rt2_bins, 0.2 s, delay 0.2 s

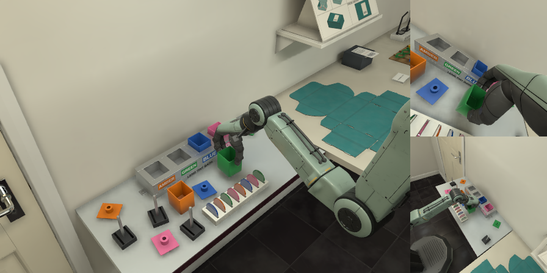R 592 -73 96, 0 0 -100, 99 -15 0, 61, tips 20 16 149, 31 96 150, 8 96 150, -13 50 69. Base. Camera 34 570 843, 57 -54 -62, -71 -70 -4

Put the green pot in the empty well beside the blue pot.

0 159 150 146 126 125 133 153 128 128 128 128 128 128 128 128 128 128 128 128 128 128 128
